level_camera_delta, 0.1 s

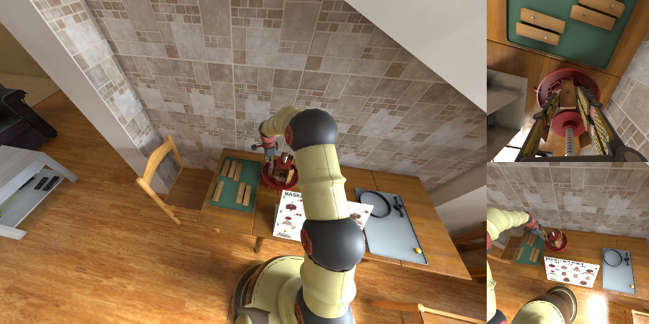R 162 804 614, 17 99 2, -12 0 99, 45. Base. Camera 1749, 0 79 61, 100 0 0

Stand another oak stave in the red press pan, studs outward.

R500500500500500500483 B500500500
